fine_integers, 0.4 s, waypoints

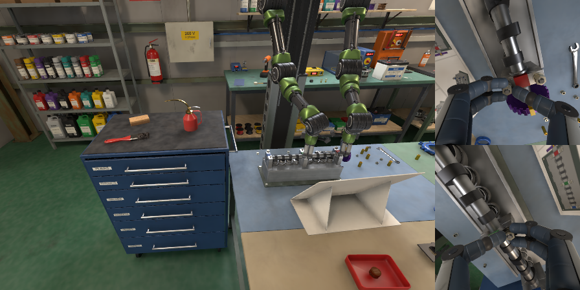R 534 -81 153, 0 0 -100, 91 -42 0, 5, tips 0 -10 128, 12 12 131, -12 11 130. L 537 104 154, 0 -1 -100, -91 42 0, 6, tips 0 15 129, 12 -8 132, -12 -7 131. Base. Camera 1371 -577 802, -83 4 -56, 6 100 -2
53449,-8104,15293,-26394,-16938,-1,465,0,-1031,12839,1151,1171,13059,-1152,1117,13040,53667,10428,15350,16968,-26404,108,551,0,1522,12905,1151,-776,13155,-1152,-702,13138,0,0,0

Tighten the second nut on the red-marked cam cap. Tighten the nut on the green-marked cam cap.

53597,-7907,15386,-31351,-1895,-7,0,0,-292,12336,1151,426,12670,-1152,377,12657,53683,10660,15333,1897,-31340,207,0,0,509,12401,1151,-155,12648,-1152,-157,12670,1,6,4
